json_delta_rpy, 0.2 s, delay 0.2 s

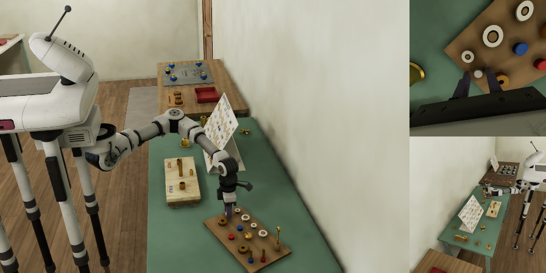R 720 -84 29, 0 1 -100, -1 -100 -1, 35. Base. Camera 508 -1268 1027, 9 88 -47, 99 -12 -3

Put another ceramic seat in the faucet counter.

{"arm": {"grip": 0.08}}
